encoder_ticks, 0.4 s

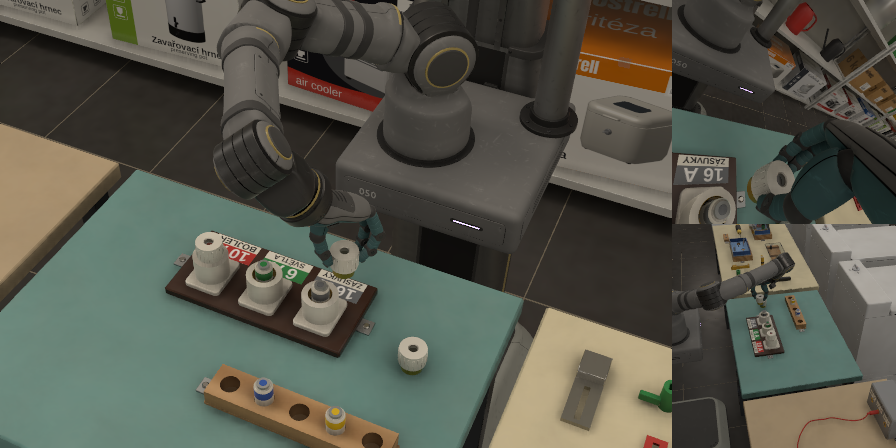R joints -133 -65 -93 77 -28 103 -104, 440 40 974, 0 1 -100, -75 66 0, 26, tips 12 19 104, 18 58 105, 4 58 106. Torso joints 499. Base. Camera 1153 365 1775, -65 -31 -69, -43 90 0
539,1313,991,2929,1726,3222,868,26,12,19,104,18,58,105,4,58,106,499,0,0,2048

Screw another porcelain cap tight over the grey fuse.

448,1326,891,2822,1684,3345,611,12,15,41,98,17,44,101,4,49,103,499,0,0,2048
